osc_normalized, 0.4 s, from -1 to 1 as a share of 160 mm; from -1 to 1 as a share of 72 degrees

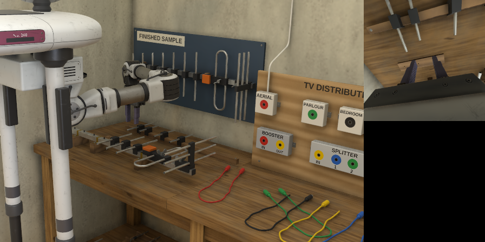R 716 241 98, -1 0 -100, 5 -100 0, 40. Base. Camera -581 -1287 665, 70 66 -27, 69 -72 3

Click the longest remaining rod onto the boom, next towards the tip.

[0.471, 0.275, -0.091, 0.000, 0.000, 0.000, 0.27, 0.000, 0.000, 0.000]
